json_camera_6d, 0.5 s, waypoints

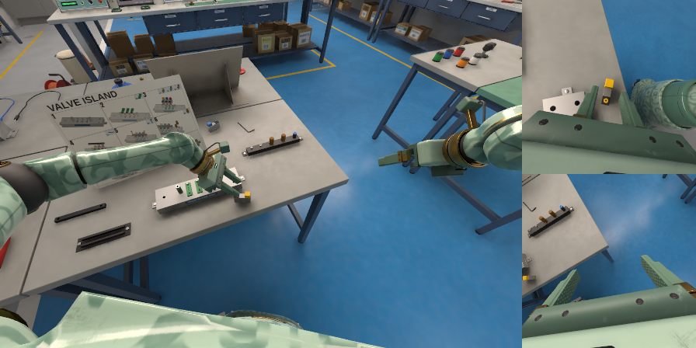R 360 -32 484, -4 9 100, 100 -4 5, 110. L -80 40 626, 61 51 61, -4 79 -62, 38. Base. Camera 601, 0 -62 -78
{"right": {"position": [0.360, -0.032, 0.484], "rotation": [-0.040, -0.996, 0.085, 0.998, -0.036, 0.045], "gripper": 0.110}, "left": {"position": [-0.080, 0.040, 0.626], "rotation": [0.789, -0.351, -0.505, -0.044, 0.787, -0.615], "gripper": 0.038}, "base": [0.000, 0.000, 0.000]}

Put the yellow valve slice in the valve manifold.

{"right": {"position": [0.360, -0.032, 0.484], "rotation": [-0.040, -0.996, 0.085, 0.998, -0.037, 0.045], "gripper": 0.110}, "left": {"position": [-0.079, 0.071, 0.664], "rotation": [0.789, -0.351, -0.504, -0.044, 0.787, -0.616], "gripper": 0.038}, "base": [0.000, 0.000, 0.001]}
